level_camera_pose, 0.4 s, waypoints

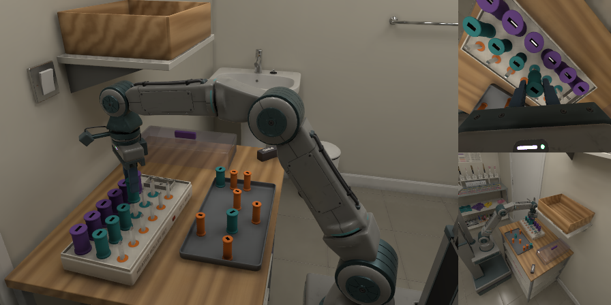R -240 487 753, 0 100 -1, -52 0 85, 31. Base. Camera 1450, 0 46 89, 100 -1 0
R440622438500600499448500585031 B500500500

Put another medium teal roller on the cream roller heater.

R440630438501600500447501585025
